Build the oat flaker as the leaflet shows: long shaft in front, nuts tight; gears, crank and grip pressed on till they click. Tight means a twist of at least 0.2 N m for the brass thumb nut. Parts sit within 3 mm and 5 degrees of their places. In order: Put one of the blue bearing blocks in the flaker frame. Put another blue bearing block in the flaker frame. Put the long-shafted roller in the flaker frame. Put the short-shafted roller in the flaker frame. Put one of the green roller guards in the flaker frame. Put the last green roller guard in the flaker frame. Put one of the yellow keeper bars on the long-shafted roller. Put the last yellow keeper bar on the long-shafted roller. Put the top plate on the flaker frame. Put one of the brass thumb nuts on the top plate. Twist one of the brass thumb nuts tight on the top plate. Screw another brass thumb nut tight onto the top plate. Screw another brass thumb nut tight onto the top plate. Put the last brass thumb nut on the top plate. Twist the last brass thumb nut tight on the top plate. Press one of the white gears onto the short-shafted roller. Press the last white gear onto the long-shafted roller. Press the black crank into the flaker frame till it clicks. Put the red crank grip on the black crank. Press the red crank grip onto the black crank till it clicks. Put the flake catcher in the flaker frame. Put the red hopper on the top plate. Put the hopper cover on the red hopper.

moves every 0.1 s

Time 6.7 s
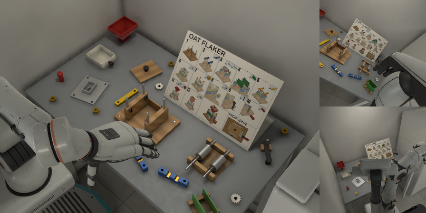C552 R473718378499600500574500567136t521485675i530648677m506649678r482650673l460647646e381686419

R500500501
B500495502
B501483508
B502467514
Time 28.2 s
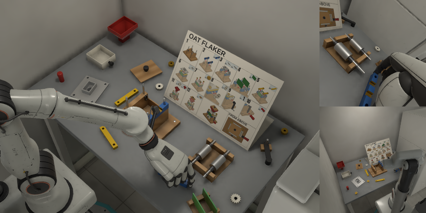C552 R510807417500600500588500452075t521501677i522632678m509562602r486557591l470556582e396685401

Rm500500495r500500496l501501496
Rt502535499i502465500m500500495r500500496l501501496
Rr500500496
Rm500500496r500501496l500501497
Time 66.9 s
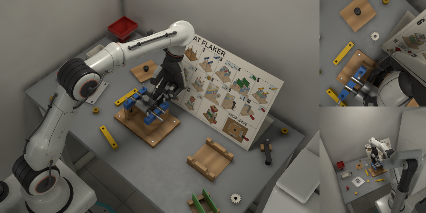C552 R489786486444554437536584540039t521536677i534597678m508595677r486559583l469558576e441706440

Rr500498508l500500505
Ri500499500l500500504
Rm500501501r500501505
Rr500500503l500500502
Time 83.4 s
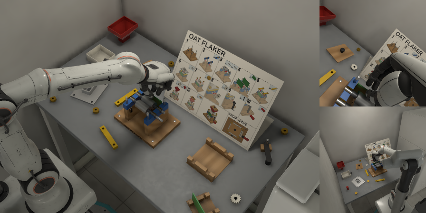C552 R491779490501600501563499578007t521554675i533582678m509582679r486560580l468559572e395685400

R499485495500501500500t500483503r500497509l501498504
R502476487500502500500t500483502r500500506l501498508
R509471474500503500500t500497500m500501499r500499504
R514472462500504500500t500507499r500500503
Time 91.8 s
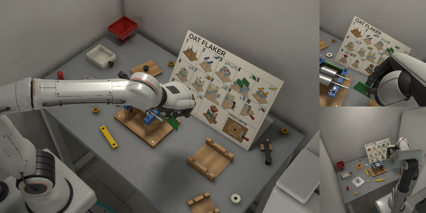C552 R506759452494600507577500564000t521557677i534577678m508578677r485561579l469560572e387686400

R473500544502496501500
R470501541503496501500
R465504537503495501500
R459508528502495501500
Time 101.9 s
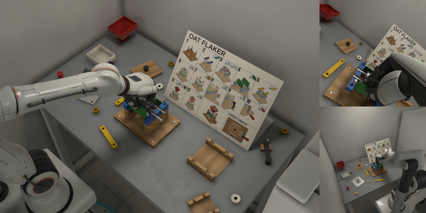C552 R478777475501600500567499574000t522557677i535577678m509578677r485561579l469560572e378689387

R501498499500502500500
R500498499500503500500
R500499499500502500500
R500500499500501500500
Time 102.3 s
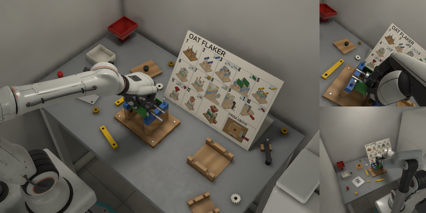C552 R478777474501600500570499572000t522557677i535577678m509578677r485561579l469560572e377689386

hold
hold
hold
R500500500500503500500
R499501500500506500500
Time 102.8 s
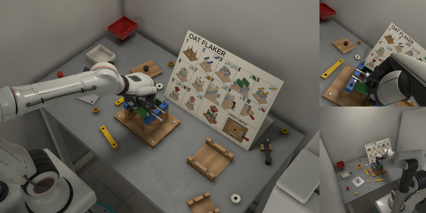C552 R478777474501600500571499570000t522557677i534577678m509578677r485561579l469560572e377690386

R499501500500505500500
R500502500
R500502499
R499502499
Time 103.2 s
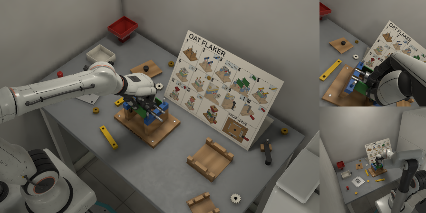C552 R478777474501600500574499567000t522557677i534576678m509578677r485561579l469560572e377690385

R499502498
R499503498
R498503498
R500500500500500500500
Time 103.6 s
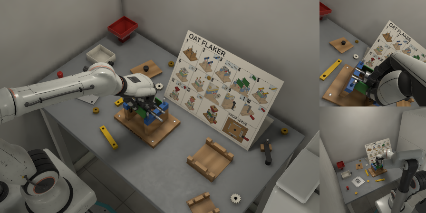C552 R477778474501600501574499567000t522557677i534576678m509578677r485561579l469560572e377690385

hold
hold
hold
hold
hold
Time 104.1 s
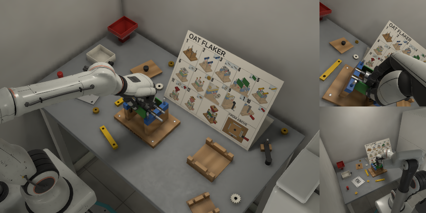C552 R477777474501600501574499567000t522557677i534576678m509578677r485561579l469560572e377690385

R500499499
R500498500
R501498500499496500500
R501499501499493500500
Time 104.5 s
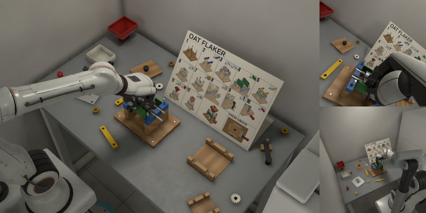C552 R477777474501600500572500570000t522557677i534577678m509578677r485561579l469560572e377690385

hold
R501499500
hold
hold
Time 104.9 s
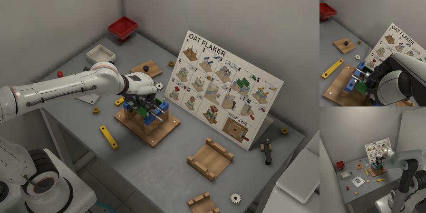C552 R478777474501600500570500572000t522557677i534577678m509578677r485561579l469560572e377689386

R500500500500499500500
R500500500500496500500
R500501500500493500500
R500502500501495500500
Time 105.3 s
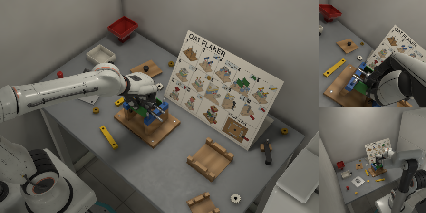C552 R478777474501600500565500576000t522557677i534577678m509578677r485561579l469560572e378689387

R500502499
R499502499
R499502499
R499502498
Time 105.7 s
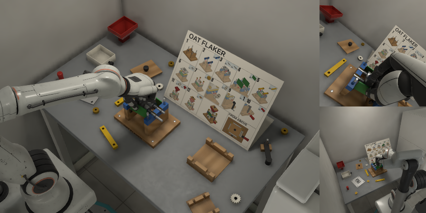C552 R477778474501600500564499576000t522557677i535577678m509577677r485561579l469560572e377689387

R499502498
R499502498
R499502498
R500503499
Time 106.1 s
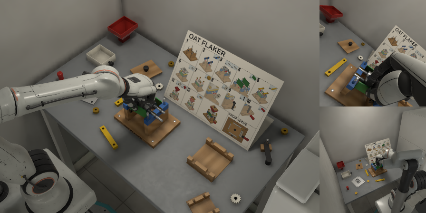C552 R477778474501600501564499576000t522557677i535577678m509577677r485561579l469560572e377690387

R502503500
R500500500500500500500
R500499499
hold
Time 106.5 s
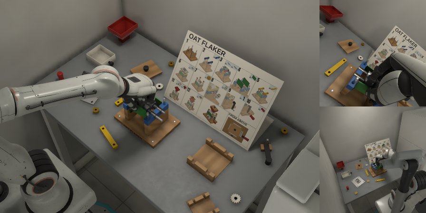C552 R477778474502600501564499577000t522557677i535577678m509577677r485561579l469560572e376690386

hold
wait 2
R501499500499500501500
R501498500
R502498501500503501500
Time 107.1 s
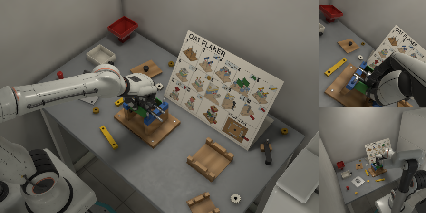C552 R477777474501600500564500576000t522557677i535577678m509577677r485561579l469560572e377689387

R503498501500507501500
R502498501
hold
hold
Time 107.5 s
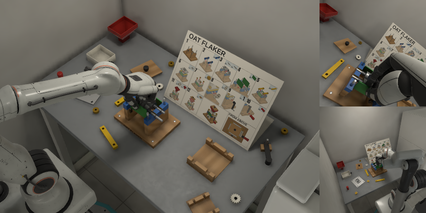C552 R478777474499600500569501572000t522557677i535577678m509577677r485561579l469560572e378689387

R500500500500500499500
hold
Rt502518494
hold
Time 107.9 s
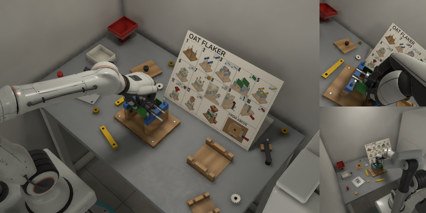C552 R478777475500600500569500572000t522557677i535577678m509577677r485561579l469560572e378689387

R500501499
R499502499500501500500
R499502499
R499503499
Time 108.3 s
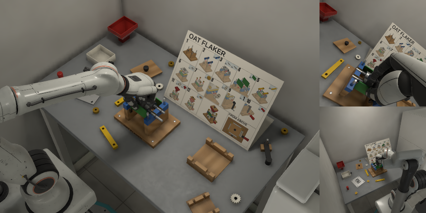C552 R478777474500600500570500572000t522557677i534576678m509577677r485561579l469560572e378689386

hold
R500500500
R501500501
hold
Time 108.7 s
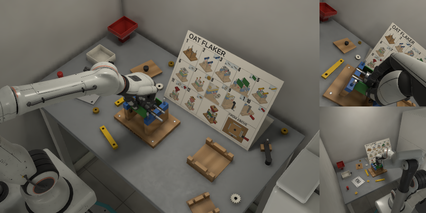C552 R478777475500600500570500572000t522557677i534576678m509577677r485561579l469560572e378689386

hold
R500501499
hold
hold
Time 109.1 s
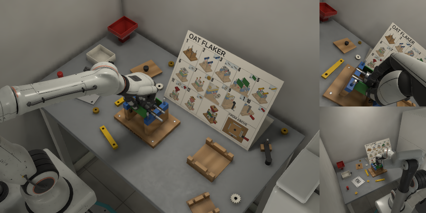C552 R478777474500600500570500572000t522557677i534576678m509577677r485561579l469560572e378689386

hold
R500502499
hold
R499502499
R499502498
hold
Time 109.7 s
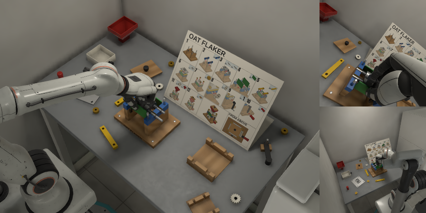C552 R477777474500600500570500572000t522557677i534576678m509577677r485561579l469560572e377689386

R499503499
R499503499
R500504499
R501504500
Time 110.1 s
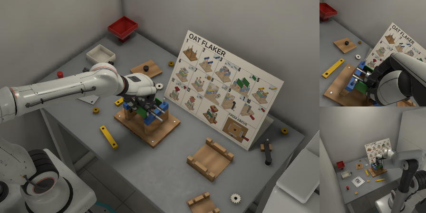C552 R477777474501600500570500572000t522557677i534576678m509577677r485561579l469560572e377690386

R501504500499500500500
hold
hold
R500502500
R500500500
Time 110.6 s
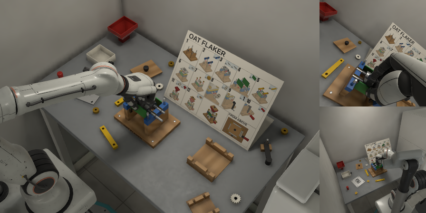C552 R477777474501600499570500572000t522557677i534576678m509577677r485561579l469560572e377689386

R500499499
hold
hold
hold
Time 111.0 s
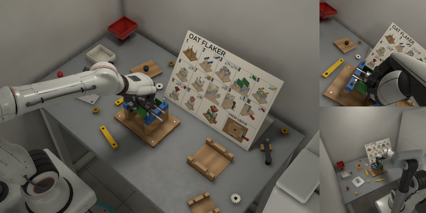C552 R477777474501600499570500572000t522557677i534576678m509577677r485561579l469560572e377690386

R499500499
hold
R499500499
hold
hold
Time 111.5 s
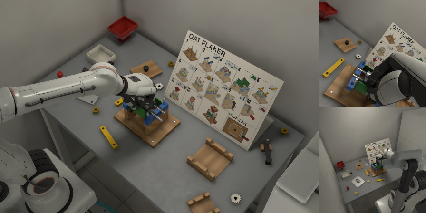C552 R477777474501600499570500572000t522557677i534576678m509577677r485561579l469560572e377690386

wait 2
R501500500
R501501500
R500502500
R500502500
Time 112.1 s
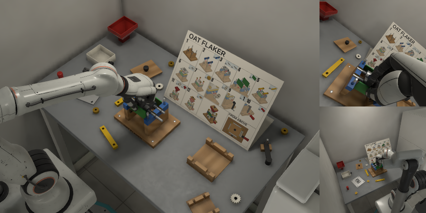C552 R477778474501600499570500572000t522557677i534576678m509577677r485561579l469560572e377690386

R500503500
R500504500
R500505499
R500504499
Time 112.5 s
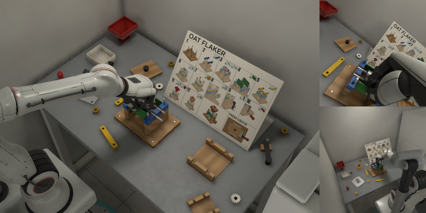C552 R477779474501600499570500572000t522557677i534576678m509577677r485561579l469560572e377689386

R500499500
Rm499492496
hold
hold
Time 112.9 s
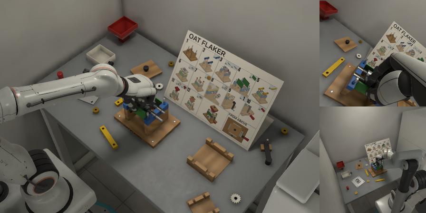C552 R477779474501600499570500572000t522557677i534576678m509577677r485561579l469560572e377690386

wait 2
Rt502516495i498492497m499493497
R501500499t501507498i499497499m500497499
Rt500499500i500501500m500501500
Rt500499500
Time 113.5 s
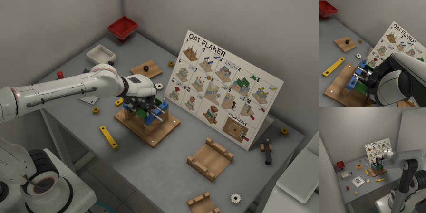C552 R477779474501600499570500572001t522555677i534576678m509578678r485561579l469560572e377689386

R500500500t500499500i500502500m500502500
Rt500499500i500503500m500502500
Rt500497499i500506500m500505499
Rt500496499i500506500
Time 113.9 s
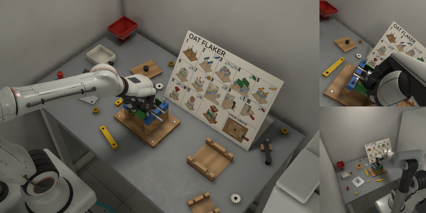C552 R477779474501600499570500572006t521552677i534579677m509581676r485561579l469560572e377689386

Rt500497500i501506501m500505500
Rt500499500i501506501
Rm500502501r501500500l499500500
Ri501506502
hold
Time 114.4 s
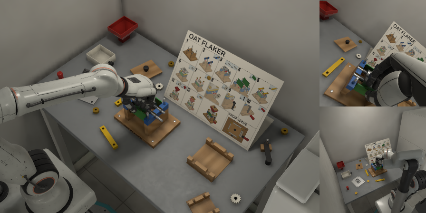C552 R477779474501600499570500572010t521551677i534581677m509584676r486561579l467560572e377690386

Rm500501501
Ri502506502m500501501r499500500l501500500
hold
R501493500m501501501
R500484500i502507503
R500485500m500498500
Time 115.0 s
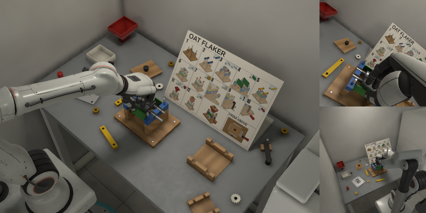C552 R477777474501600499570500572013t521551677i535585679m510584677r486561579l468560572e376690385

R500494500i499497499m499497500r500499502l501499502
Ri498495498r500497509l501498504
Rm500499500r500498506l502497508
Rr500499504l501498505
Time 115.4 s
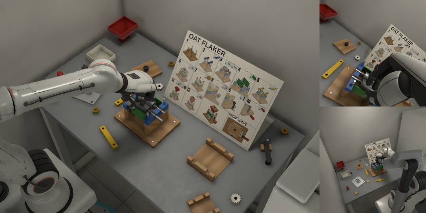C552 R477774474501600499570500572010t522551677i534583678m509582678r486558586l469558577e376690385

Rt500495501i500506502m500498498r500500503
Rt499478504i498526505m498485484l500500502
Rt499455503i493548503m498476457r500500503
Rt500445498i489553496m500482444r500500503l501500502
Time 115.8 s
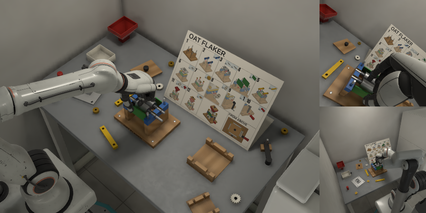C552 R477774474501600499570500572039t521528681i532611683m507564657r486558589l469557581e376690385

Rt501457494i491538493m502498450r500500503l501500502
Ri494518495m501504472r500500503l501500502
Rr500499502l500499502
hold
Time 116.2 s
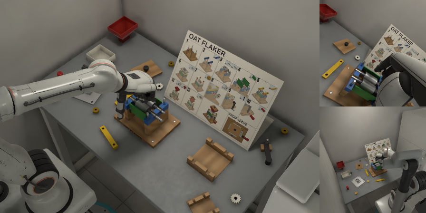C552 R477774474501600499570500572098t521485675i522648677m508562606r486558593l470556583e376690385

Rt500499500r500499501
Rl501500501
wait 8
R500498501t500503501i500499500
R497492508t500507502
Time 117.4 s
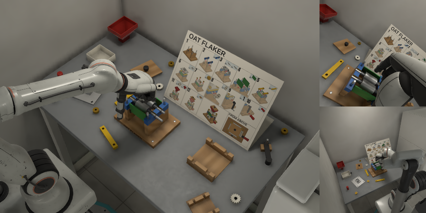C552 R477774474501600499570500572099t521484675i522647677m508562605r486557594l470556585e376690385

R493485517t500511503i500494502m501500499r500500499l500500499
R490480527500501500500t500503501i499500500m501500500r499500500l500499500
R487479536t500505501i500498501m500500499r500500499l500500499
R484486543t500497499i500502499m500500501r500500501l501500500
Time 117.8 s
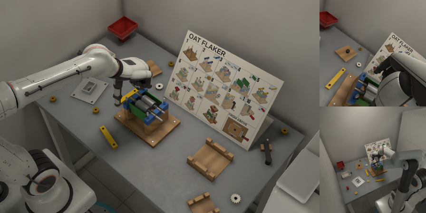C552 R473766485501600499571500571087t521493677i521641679m509562605r485557593l470555584e382689384

R483498544500501500500
R485517539501501500500
R488533532
R491543523
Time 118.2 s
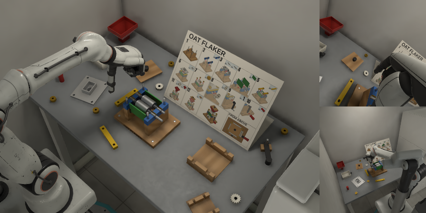C552 R466772502501600498571500570090t521490677i522643678m509562606r486557594l470555584e391686390

R493547518502501501500
R494549515
R495547514
R497538510
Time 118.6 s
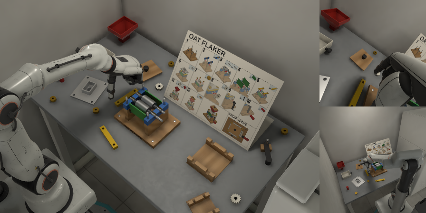C552 R463790509500600499572501570091t521490677i522643678m509562606r486557594l470555584e398685400

R498530504
R499515500
hold
R501499499
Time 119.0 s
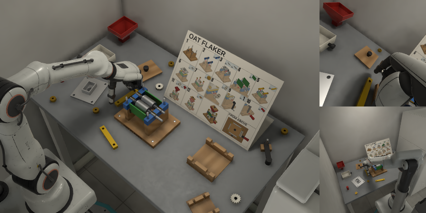C552 R462800512500600499572500570091t521490677i522643678m509562606r486557594l470555584e400685405

R501500499
R500502499500501500500
R500509498
R499517498
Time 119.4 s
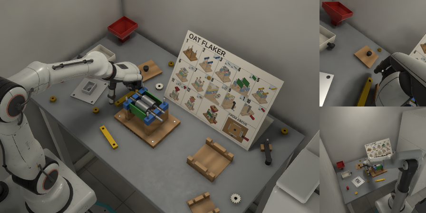C552 R462801512500600500572500569091t521490677i522643678m509562606r486557594l470555584e401685405

R500520499
R500516499
R500509499
hold
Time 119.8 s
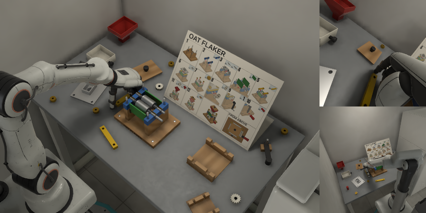C552 R462809512500600500572500569091t521490677i522643678m509562606r486557594l470555584e403686409

hold
Rt500504500i500496500
Rt500506500i500494500
Ri500494500
Rt500505500i500494500
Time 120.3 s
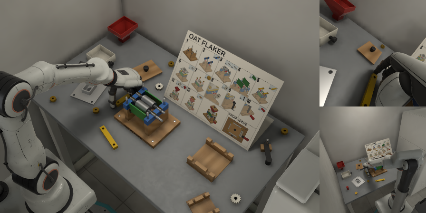C552 R462809512500600500572500569081t521496676i522635678m509562606r486557594l470555584e403686409

Rt500506500i500494500
Rt500506500i500494500
Rt500502500i500498500
Rt500508501i500491501m500500498r500500498l500500499
Rt500516502i500483502m500499495r500500496l500500496
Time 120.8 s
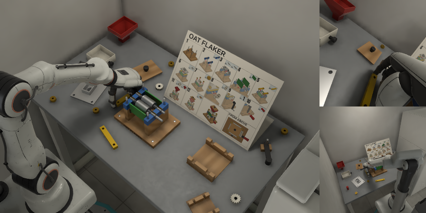C552 R462809512500600500572500569078t521498676i522632678m509562605r486557594l470555584e402686409

Rt501523501i501477501r500500496l501500496
Rt501522501m500500495r500500496l501501496
Rt501523501m500500495r500500496l501501496
Ri501478501r500501496
